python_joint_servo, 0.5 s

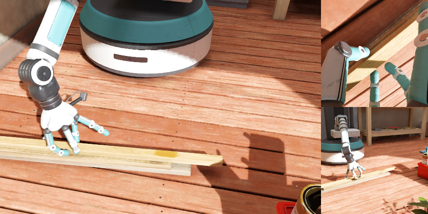R joints 11 79 50 22 53 -31, 753 -59 60, 6 29 -95, 99 9 9, 40, tips 0 -28 146, 101 -33 139, 17 23 146, -16 23 146, -105 -34 136. Torso joints 33. Camera 1383 311 753, -78 -13 -62, -19 98 3
arm.servo_j([0.193, 1.379, 0.880, 0.385, 0.917, -0.541])
arm.gripper.move(0.040)
arm.move_thumb(0.000, -0.028, 0.146)
arm.move_index(0.101, -0.033, 0.139)
arm.move_middle(0.017, 0.023, 0.146)
arm.move_ring(-0.016, 0.023, 0.146)
arm.move_little(-0.105, -0.034, 0.136)
torso.move(0.033)

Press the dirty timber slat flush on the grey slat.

arm.servo_j([0.193, 1.367, 0.890, 0.385, 0.919, -0.540])
arm.gripper.move(0.049)
arm.move_thumb(0.000, -0.034, 0.147)
arm.move_index(0.112, -0.037, 0.130)
arm.move_middle(0.020, 0.027, 0.146)
arm.move_ring(-0.019, 0.027, 0.146)
arm.move_little(-0.112, -0.036, 0.131)
